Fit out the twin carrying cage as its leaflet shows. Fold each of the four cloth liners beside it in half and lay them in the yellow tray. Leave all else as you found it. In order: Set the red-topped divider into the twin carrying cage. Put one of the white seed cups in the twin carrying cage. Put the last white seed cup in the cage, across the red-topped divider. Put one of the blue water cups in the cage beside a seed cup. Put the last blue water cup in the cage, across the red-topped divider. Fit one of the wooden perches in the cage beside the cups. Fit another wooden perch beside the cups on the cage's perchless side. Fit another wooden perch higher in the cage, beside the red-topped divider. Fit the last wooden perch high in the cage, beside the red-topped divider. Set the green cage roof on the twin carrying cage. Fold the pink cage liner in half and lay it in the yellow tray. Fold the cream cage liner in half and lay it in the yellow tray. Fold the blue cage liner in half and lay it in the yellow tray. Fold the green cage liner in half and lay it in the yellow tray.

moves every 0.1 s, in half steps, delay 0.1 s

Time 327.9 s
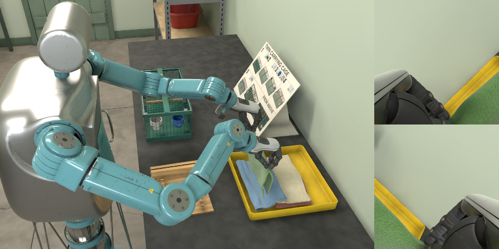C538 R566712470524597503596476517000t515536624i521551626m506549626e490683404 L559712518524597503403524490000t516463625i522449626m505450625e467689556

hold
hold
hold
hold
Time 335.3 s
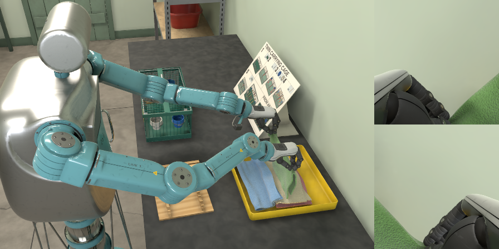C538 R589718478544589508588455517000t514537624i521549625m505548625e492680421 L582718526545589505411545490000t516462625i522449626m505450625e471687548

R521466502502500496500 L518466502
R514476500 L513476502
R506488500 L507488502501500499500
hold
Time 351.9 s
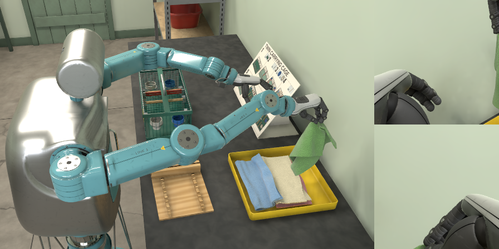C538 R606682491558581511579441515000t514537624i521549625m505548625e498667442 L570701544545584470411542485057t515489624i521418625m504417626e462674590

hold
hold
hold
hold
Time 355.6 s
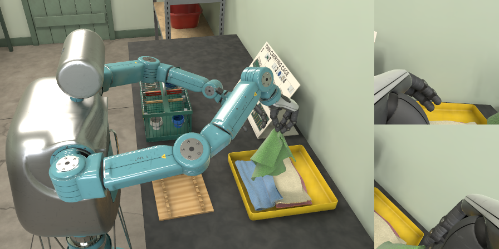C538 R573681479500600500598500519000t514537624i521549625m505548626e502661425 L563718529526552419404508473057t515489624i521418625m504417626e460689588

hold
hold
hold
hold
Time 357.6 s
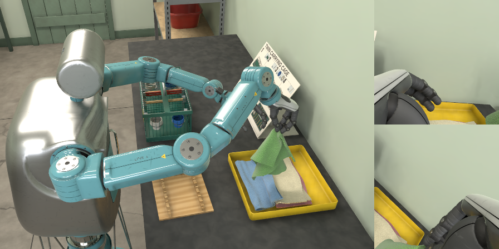C538 R573680479500600500598500519000t514537624i521549625m505548626e502660425 L563718529526552419404507474057t515489624i521418625m504417626e460690588

R497454500e485470519 L497454500e488500481
R497444500499500499500e484460524 L497446500500500497500e489492480
R500448500e484456521 L500448500e492486480
R500456500e484458518 L501456499e495482480
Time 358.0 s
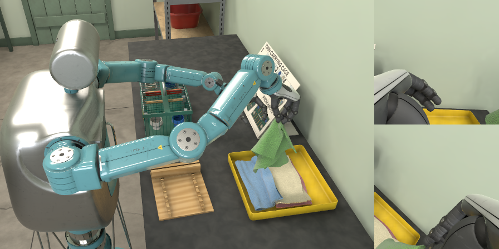C538 R572669479501600500598499519000t514537624i521549625m505548626e499652430 L563707529527552419404508474057t515489624i521418625m504417626e458688584

R500464500e485460517 L500462500e495480480
R501462501e485456517 L500462500e495478480
R501462501e485454517 L500462500e496478479
R501460501e485452517 L500462500e496480476
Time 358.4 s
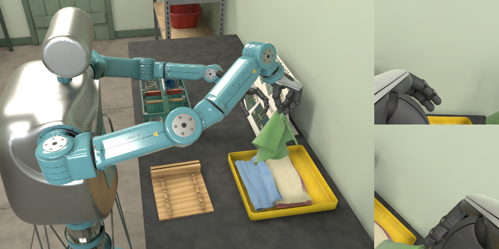C538 R572662479500600499598500519000t514537624i521549625m505548626e497645433 L563699529527552419404508474057t515489624i521418625m504417626e457685581

R501464499e485456517 L503466500500498503500e498482472
R501476499e488468514 L503478500e497488470
R503494500e493488510 Le498502477
L500502500
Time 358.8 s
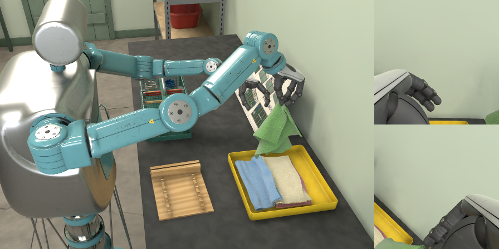C538 R572656478500600499598500519000t514537624i521549625m505548626e494636436 L563693529527552419404507473057t515489624i521418625m504417626e457681575

hold
hold
hold
R497498500501500501500
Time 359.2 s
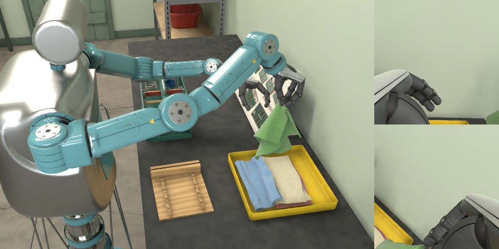C538 R573656479501600499598500519000t514537624i521549625m505548626e493636436 L563694529527552419404507473057t515489624i521418625m504417626e456682574

hold
hold
hold
hold
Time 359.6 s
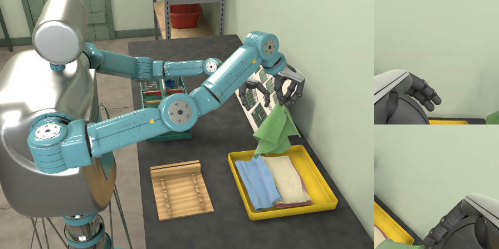C538 R572656479500600500598500519000t514537624i521549625m505548626e493636436 L563694529527552419404507473057t515489624i521418625m504417626e456682574

hold
hold
hold
hold
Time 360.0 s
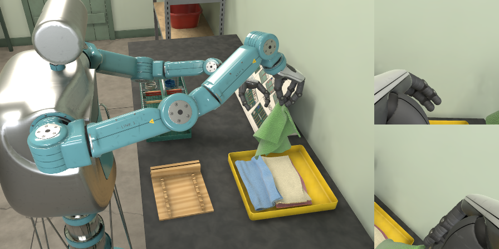C538 R572656479500600500598500519000t514537624i521549625m505548626e493636436 L563694529527552419404507473057t515489624i521418625m504417626e456682574

hold
hold
hold
hold
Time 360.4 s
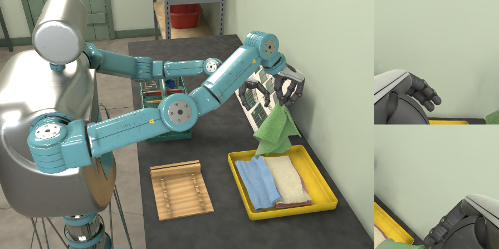C538 R572656479500600500598500519000t514537624i521549625m505548626e493636436 L563694529527552419404507473057t515489624i521418625m504417626e456682574

hold
hold
hold
Le501484513
Le502466526
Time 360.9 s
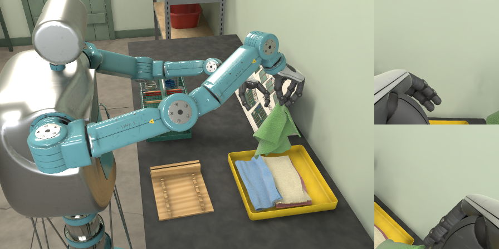C538 R572656479500600500598500519000t514537624i521549625m505548626e493636436 L563694529527552419404507473057t515489624i521418625m504417626e456681575

L500498500e502458528
Le505456526
L500500500500502500500e504456521
Le505458517
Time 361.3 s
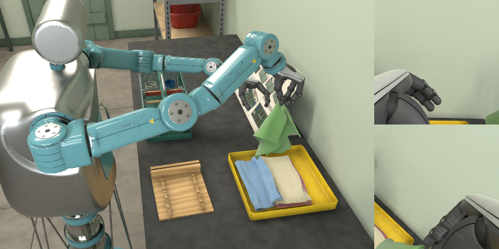C538 R572656479500600500598500519000t514537624i521549625m505548626e493636436 L563694529527552419404507473057t515489624i521418625m504417626e457672580

Le505458514
Le505462511
Le505462509
Le508462506
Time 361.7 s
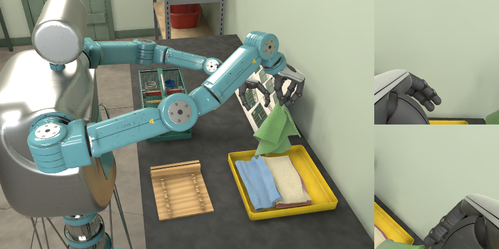C538 R572656479500600500598500519000t514537624i521549625m505548626e493636436 L563694529526552419404507473057t515489624i521418625m504417626e459664583

Le507466504
Le507472502
Le506474500
hold
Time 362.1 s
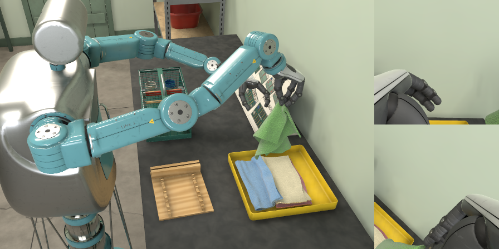C538 R572656479500600500598500519000t514537624i521549625m505548626e493636436 L563694529526552419404507473057t515489624i521418625m504417626e460657583

Lt500498500i500502500m501503499e504480499
R500498500 L494500497499496499500t500497500m501502499
R499496501500502500500 L492500494496494496500t501486499i500508500m500505499
R496492501 L483502488487490493500t500496500i500504500m500504500
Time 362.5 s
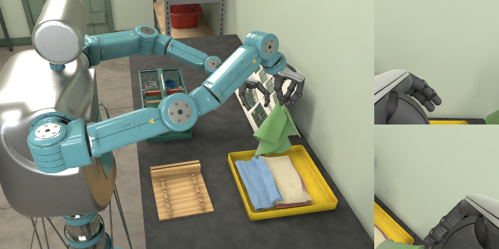C538 R572656479500600500598500519000t514537624i521549625m505548626e493636436 L563694529527552419404508472054t515488624i521419625m504419625e460654583

R494488503500504500500 L478502485483484488500t501490499i500507500m500504500
R491482503500506500500e499486493 L472504482482480487500t500503500i500499500m500501500
R489478505499506499500 L469504479481480485500
R487476504499506499500 L469504479481480485500t499505501
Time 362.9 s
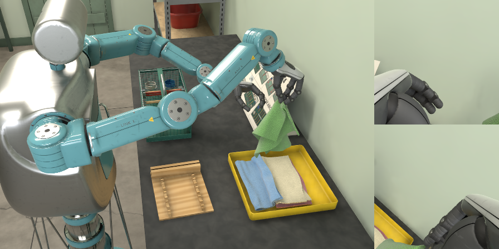C538 R571653479500600500599500515000t514537624i521549625m505548626e493634436 L559694526542539418409512460041t516480624i521425625m504423625e456658587

R486474508501508499500e500482497 L471504478479480487500
R484472507501508499500e500478494 L472504479479480487500
R484472504500508500500e497478497 L472504477481482485500
R486472505500508500500e496476501 L474504475481482485500e497526494
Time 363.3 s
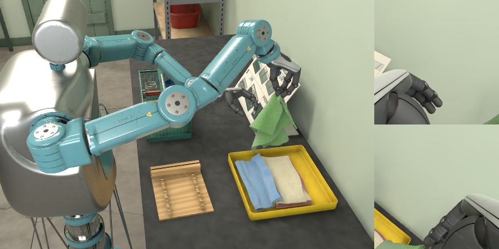C538 R568648481501600500600499510000t514537624i521549625m505548626e493630435 L553694521557523421418514445046t515484624i521423625m504423625e453665587

R486474505500508500500e494476503 L474508475481480485500e498552483
R487472507500508500500e493474501 L477504475479480484500e495558477
R484472507501508499500e494474500 L475506474481480485500
R484472507501508499500e493474504 L475504471481480485500
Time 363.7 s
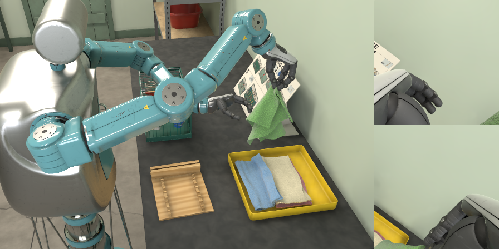C538 R565642482502600500600498504000t514537624i521549625m505548626e491625436 L548694517569505428428514432046t515484625i521423625m504423625e453675583

R486472505500508500500e488472508 L477506473479480487500
R486474505500508500500e489472505 L478508474479480487500
R484474507500508500500e487474507 L479508473481480485500
R486474505500508500500e486476511 L480508470481480485500
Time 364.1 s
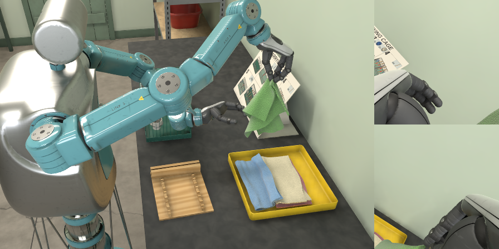C538 R562637483503600500600497498000t514537624i521549625m505548626e489619437 L544695511578488439440509421046t515484625i521423625m504423625e454685574

R489476505500506500500e485478514 L480506470481480485500
R490482504500506500500e488484511 L478508471481480485500
R493484504e489488505 L479508473482480487500
R494490503499502499500e494490503 L485504478485484490500
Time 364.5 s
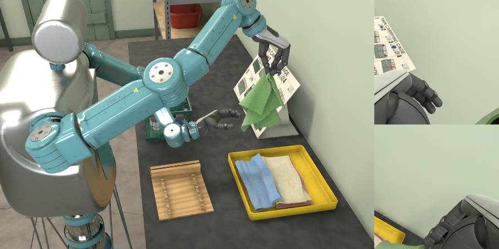C538 R560632484502600500600498494000t514537624i521549625m505548626e487616439 L540696506583474452451505413046t515484625i521423625m504423625e455692565

R496492501500502497500e499492501 L491502484490490493500
Re499494499
hold
L500498500
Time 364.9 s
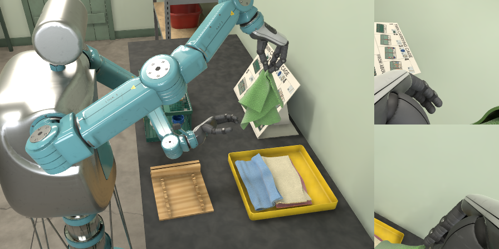C538 R559631484504600500600496492000t514537624i521549625m505548626e486614439 L538696503585466461458500409046t515484625i521423625m504423625e455696557

hold
hold
hold
hold
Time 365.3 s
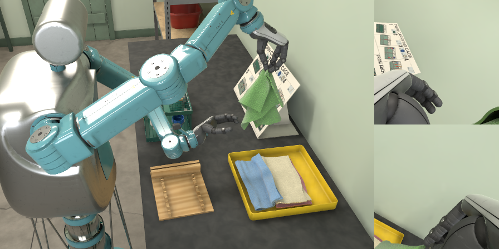C538 R559631484504600500600496492000t514537624i521549625m505548626e486614439 L538696503585466461458500409046t515484625i521423625m504423625e455696557

hold
hold
hold
hold
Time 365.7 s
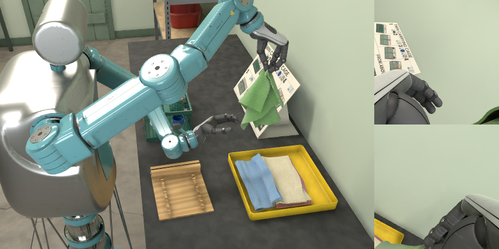C538 R559631484504600500600496492000t514537624i521549625m505548626e486614439 L538696503585466460458500409046t515484625i521423625m504423625e455696557

hold
hold
R500500500500502500500 L499500499499496499500
R500502500500504500500 L497500494499492499500
R500504500500508500500 L495498489499486499500
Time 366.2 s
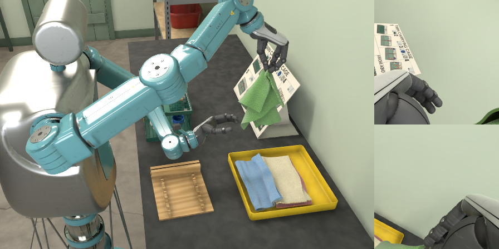C538 R559631484504600500600496491000t514537624i521549625m505548626e486614439 L538696503586465463461500408046t515484625i521423625m504423625e455697556

R497504500500510500500 L493498484499482499500
R497506500500512500500 L492500483500478497500
R499506499500514500500e494492508 L492500483500478497500
R499508499499514501500 L492500483500478497500
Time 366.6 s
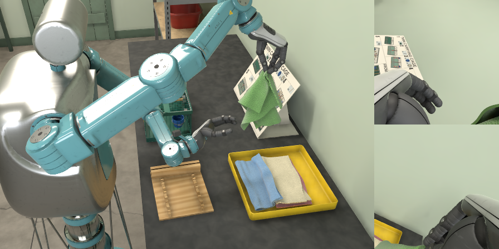C538 R559632484504600499598496483000t514537624i521549625m505548626e485614441 L536696500590464476474501403046t515484625i521423625m504423625e456699546

R497504500500514500500 L491498484499478496500
R496506501500514500500 L491500484499478496500
R499506499500514500500 L492498483499478496500
R499506499500512500500 L492498483500480497500
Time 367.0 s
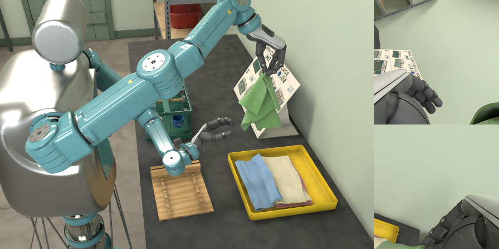C538 R558634484503600499596497473000t514537624i521549625m505548626e484614444 L535695497591461491490500401046t515484625i521423625m504423625e456700535

R497506500500510500500 L493498484499480499500
R497504500500508500500 L495500489499484499500
R500504500500506500500 L496500490499488499500
hold
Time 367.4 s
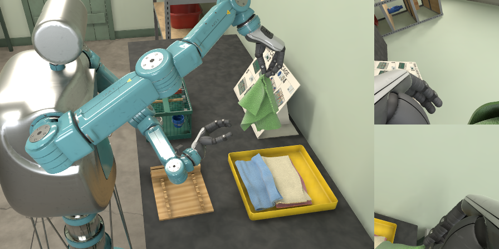C538 R558635484503600499594497467000t514537624i521549625m505548626e483614446 L533695495591459502502500400046t515484625i521423625m504423625e456700526

hold
hold
hold
hold
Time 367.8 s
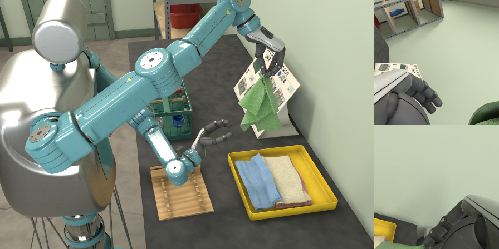C538 R558635484503600499594497467000t514537624i521549625m505548626e483614447 L533695495591459502502500400046t515484625i521423625m504423625e456700525

hold
hold
hold
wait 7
L508496500
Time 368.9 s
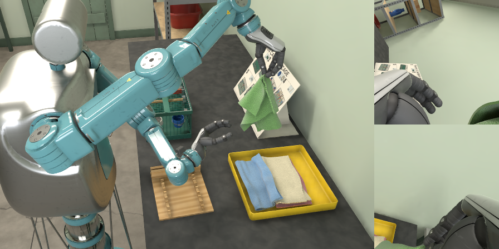C538 R558635484503600499594497467000t514537624i521549625m505548626e483614447 L533695495591459502502500400046t515484625i521423625m504423625e456700525

L518492499
L528488501
L534486501
L537482501
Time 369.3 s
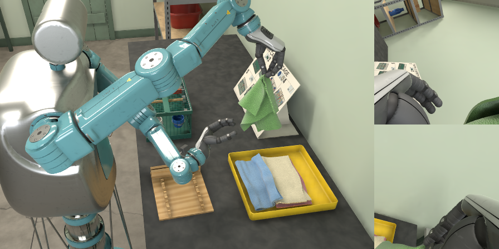C538 R558635484503600499594497467000t514537624i521549625m505548626e483614447 L538693495591459502502500400046t515484625i521423625m504423625e457699524

L535482500
L530488499e517480489
L524490499e517480492
L513494502
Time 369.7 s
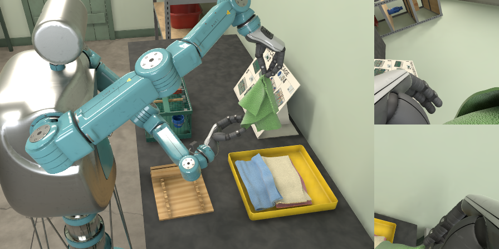C538 R558635484503600499594497467000t514537624i521549625m505548626e483614447 L544690495591459502502500400046t515484625i521423625m504423625e461695521

L504498502
hold
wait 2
L500498500t500495500i500503500m500503500
L500494500t500494500i500504500m500504500
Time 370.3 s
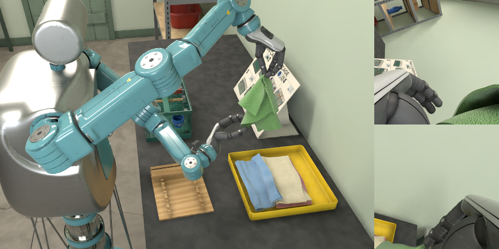C538 R558635484503600499594497467000t514537624i521549625m505548626e483614447 L546690495591459502502500400045t515483625i521423625m504423625e462693521

Lt500494500i500504500m500504500
Lt500495500i500504501m500504501
Lt500496500i500504501m500504501
Lt500496500i500505500m500505500
